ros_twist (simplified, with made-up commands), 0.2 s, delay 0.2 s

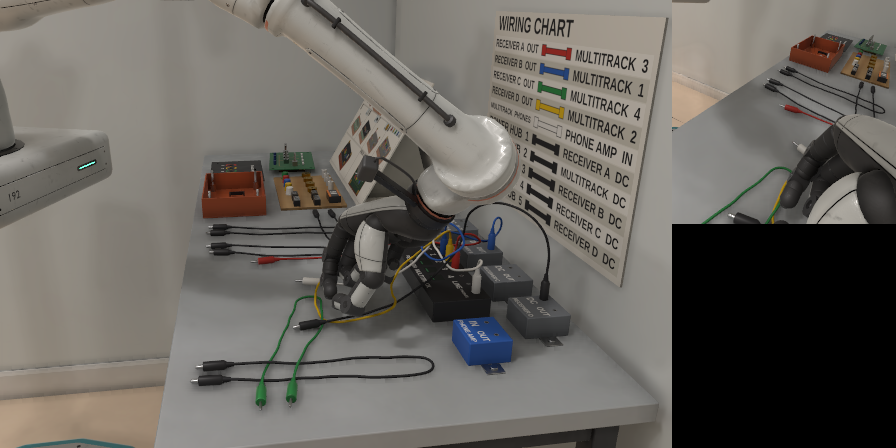R 584 40 29, -36 -21 -91, -49 87 0, 4, tips 24 48 154, 26 85 157, 8 62 105, -14 57 94, -30 56 84. Base. Camera 748 -704 422, -20 92 -34, 98 21 0

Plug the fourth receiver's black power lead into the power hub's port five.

twist: {linear: {x: -0.035, y: -0.026, z: -0.019}, angular: {x: 0.00, y: 0.00, z: 0.00}}
gripper: {position: 0.004}
thumb: {thumb_x: 0.000, thumb_y: 0.000, thumb_z: 0.000}
index: {index_x: 0.000, index_y: 0.000, index_z: 0.000}
middle: {middle_x: 0.000, middle_y: 0.000, middle_z: 0.000}
ring: {ring_x: 0.000, ring_y: 0.000, ring_z: 0.000}
little: {little_x: 0.000, little_y: 0.000, little_z: 0.000}
cmd_vel: {linear: {x: 0.000, y: 0.000}, angular: {z: 0.00}}
